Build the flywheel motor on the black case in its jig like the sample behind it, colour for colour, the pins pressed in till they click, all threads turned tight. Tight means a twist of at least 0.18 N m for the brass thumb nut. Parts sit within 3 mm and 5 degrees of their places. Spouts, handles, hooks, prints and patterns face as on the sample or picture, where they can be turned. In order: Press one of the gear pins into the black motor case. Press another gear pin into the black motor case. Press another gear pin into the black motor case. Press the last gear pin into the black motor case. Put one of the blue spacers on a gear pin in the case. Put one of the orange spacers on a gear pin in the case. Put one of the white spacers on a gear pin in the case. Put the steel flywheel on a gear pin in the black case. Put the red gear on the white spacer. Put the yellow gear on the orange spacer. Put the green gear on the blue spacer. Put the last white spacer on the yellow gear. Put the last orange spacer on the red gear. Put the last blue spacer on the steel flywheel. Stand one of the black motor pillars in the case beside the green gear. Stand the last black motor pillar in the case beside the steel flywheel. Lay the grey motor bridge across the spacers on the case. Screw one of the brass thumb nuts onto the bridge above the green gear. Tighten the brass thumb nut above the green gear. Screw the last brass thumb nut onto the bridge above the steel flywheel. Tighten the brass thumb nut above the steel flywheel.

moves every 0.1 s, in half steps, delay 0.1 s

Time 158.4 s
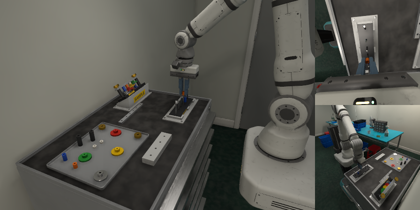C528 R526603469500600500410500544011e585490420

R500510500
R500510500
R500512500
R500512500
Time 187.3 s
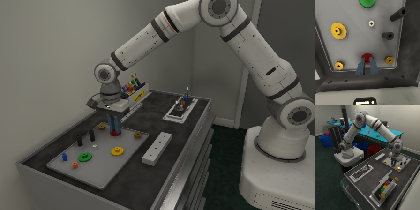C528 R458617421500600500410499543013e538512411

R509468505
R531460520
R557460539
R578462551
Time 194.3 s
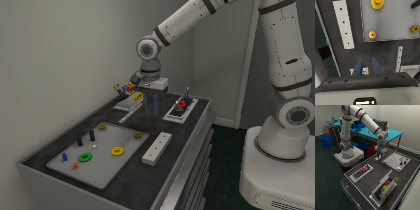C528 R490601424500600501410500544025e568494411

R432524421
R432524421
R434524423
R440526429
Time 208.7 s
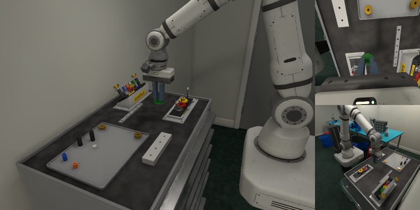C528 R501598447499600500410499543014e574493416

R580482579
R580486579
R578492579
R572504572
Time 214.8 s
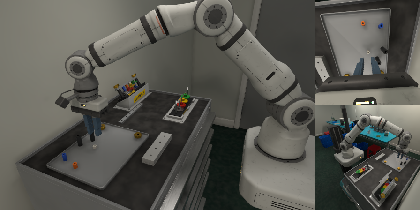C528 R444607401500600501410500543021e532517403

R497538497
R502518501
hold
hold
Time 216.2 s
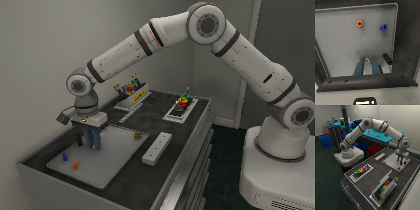C528 R443618400500600500410500543021e528522402

R503500499500500500479
hold
R500500500
hold
hold
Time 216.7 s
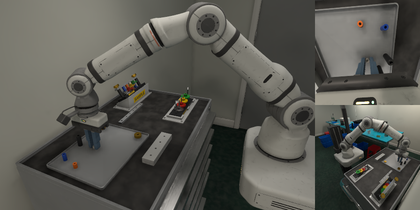C528 R443618400500600500410500543012e528522402

hold
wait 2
R502486501
R507470504
R527458521
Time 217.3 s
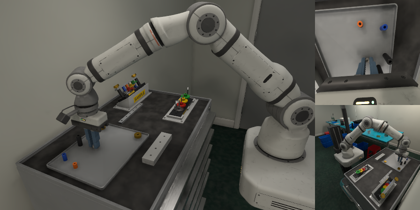C528 R443616400500600500410500543011e528522402

R548456540
R566462556
R575470563
R580478567
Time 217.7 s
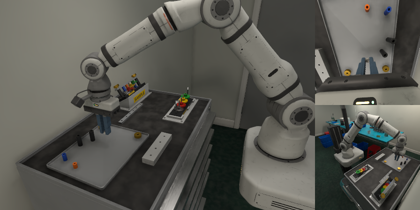C528 R454608409499600500410499543011e537513406

R582480567
R582482567
R582482567
R579482568
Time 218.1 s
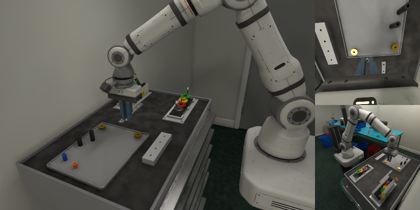C528 R472604424499600500410499543011e551503411

R579482568
R582482567
R582482567
R582482567
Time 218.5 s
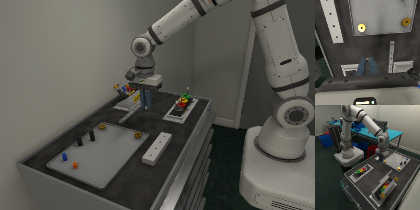C528 R489600438499600500410499543011e565496415

R579482568
R579482568
R582484567
R582488567
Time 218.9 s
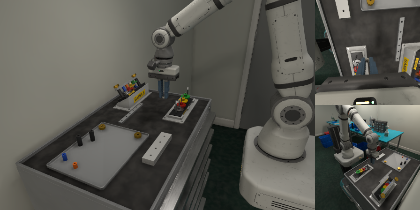C528 R506597452499600500410499543011e577492417

R580492567
R573506562
R561520552
R538528533
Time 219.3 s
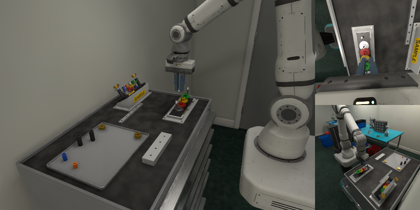C528 R523597465499600500410500543011e586490418

R516526515
R503516503
hold
R500500500
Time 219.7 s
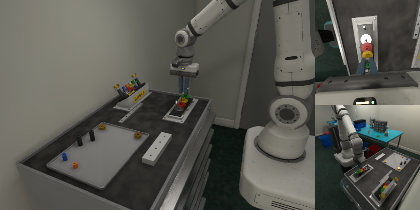C528 R526601468500600500410500543011e586490420

hold
hold
R500504500
R500506500
R500508500
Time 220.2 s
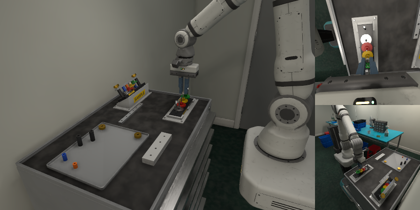C528 R526602468500600500410500543011e585490420

R500510500
R500510500
R500510500
R500510500
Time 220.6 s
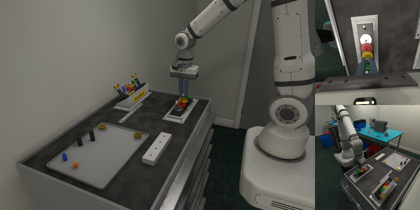C528 R526604468500600500410500543011e584490421

R500510500
R500510500
R500508500
R500506500
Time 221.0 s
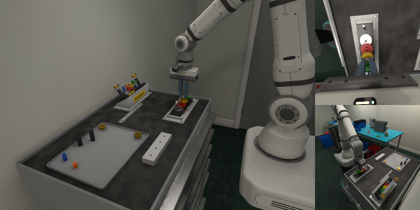C528 R526606468500600500410500543011e583491422

R501506498
hold
R500500500
hold
hold
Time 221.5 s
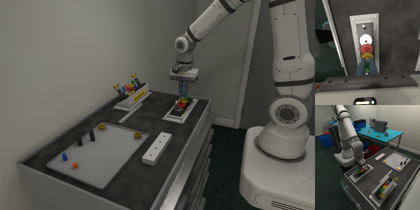C528 R526607468500600500410500543011e583491422

R500500500500500500510
hold
hold
hold
hold
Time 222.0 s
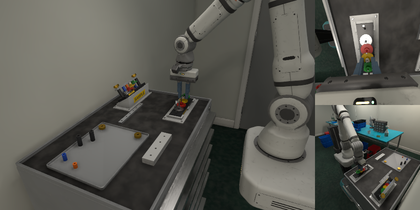C528 R526607468500600500410500543021e583491422

hold
R499482497
R494464494
R478448476
R457442455
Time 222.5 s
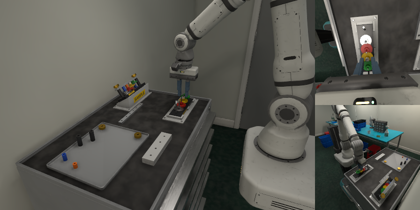C528 R526603468500600500410500543021e584490420

R438458437
R427482425
R420502421
R418510420
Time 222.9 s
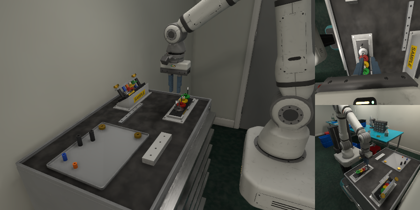C528 R514595456500600501410500543021e584490416

R420516419
R420518419
R420518421
R420518421
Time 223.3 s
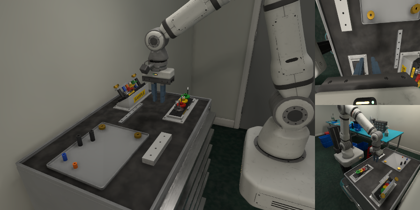C528 R497597439500600501410500543021e573493414

R420518421
R420516419
R420516419
R420516421
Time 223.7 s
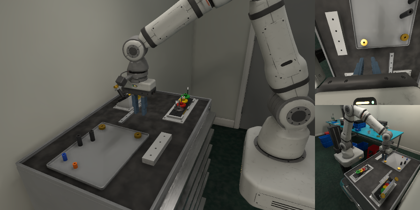C528 R479601422500600501410500543021e560498411

R420518421
R420518421
R420516419
R422516420
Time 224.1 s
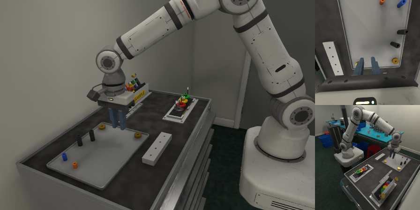C528 R462604405500600501410500543021e546506404

R422518421
R422518421
R425520425
R435520434
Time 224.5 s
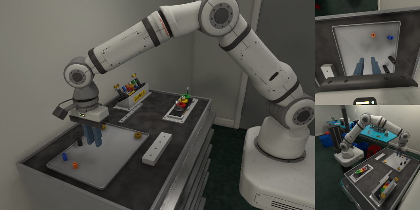C528 R445608388500600501410500543021e532518397

R453520454
R473516473
R489510488
hold
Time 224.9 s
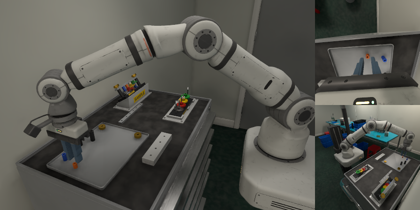C528 R434612378500600501410500543021e523530391

hold
hold
hold
R502510501
R502520501
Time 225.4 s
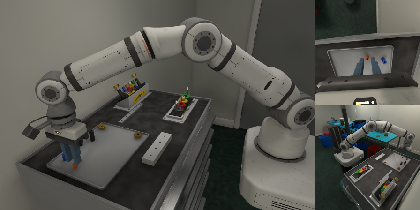C528 R434613377500600500410500543021e523530391

R502524501
R500520500
R500510500
R500504500
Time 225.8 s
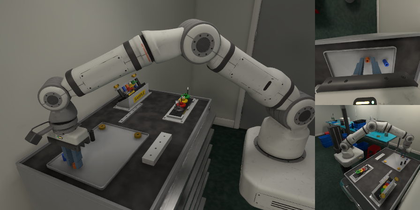C528 R434617377500600500410500543021e522531391

hold
R500500500500500500479
hold
hold
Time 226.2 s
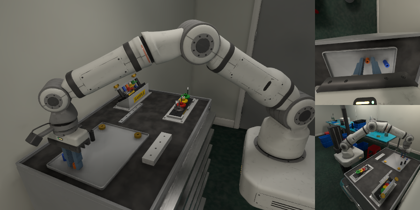C528 R434618377500600500410500543019e522532391

hold
hold
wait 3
R502484501
R506472506
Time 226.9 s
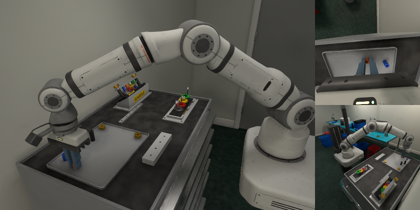C528 R434618377500600500410500543011e522532391

R524466524
R545470545
R565472562
R576478572
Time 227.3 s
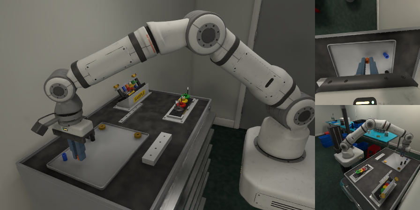C528 R439612382500600500410499543011e527525394

R579480575
R579482577
R579482577
R579482577
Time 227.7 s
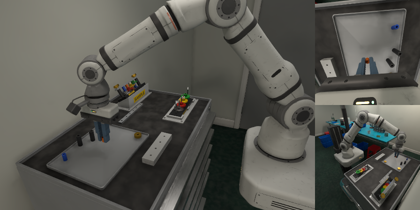C528 R455607398499600500410499543011e540510401

R577480576
R577480576
R578482574
R579482575
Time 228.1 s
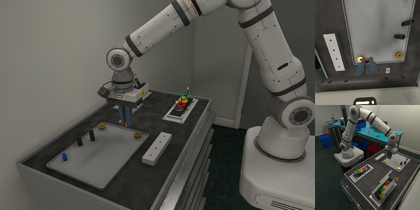C528 R472604414499600500410499543011e554501408

R579482577
R577480576
R577482576
R579482577
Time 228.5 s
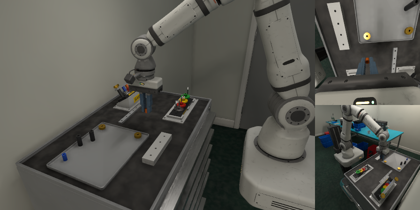C528 R489600430499600500410499543011e568494413

R579482577
R577482576
R577486576
R577492576
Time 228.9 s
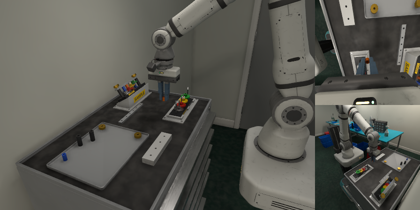C528 R506596446499600500410499543011e580491415

R572506570
R561518561
R538526539
R517528518
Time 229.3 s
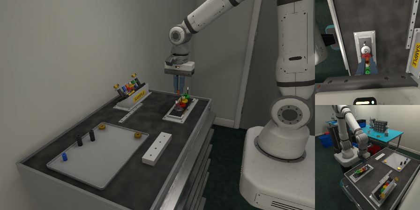C528 R521597460499600500410500543011e587489416

R505518506
hold
hold
hold
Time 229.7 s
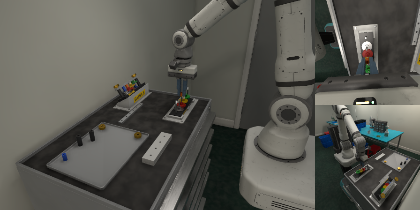C528 R524601463500600500410500543011e586490418

R498500499
R499502497
R501506498
R501508498
R500510500
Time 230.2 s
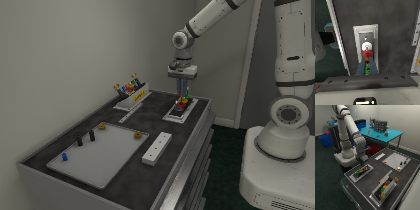C528 R524602462500600500410500543011e585490418

R500510500
R500510500
R500510500500502500500
R500510500
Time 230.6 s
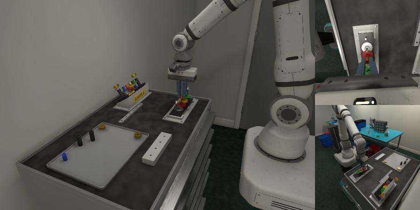C528 R524604462500600500410500543011e584490419

R500508500
R500508500
R500510500
R500510500
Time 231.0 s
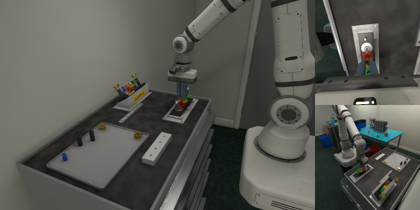C528 R524606462500600500410500544011e583490419

R500510500
R500508500
R500508500
R500506500
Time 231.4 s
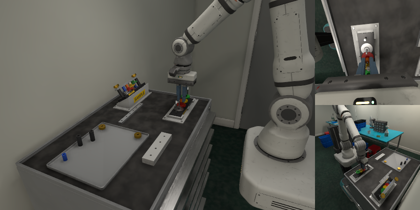C528 R524608462500600500410500544011e582491420

hold
hold
R500500500500500500510
hold
hold
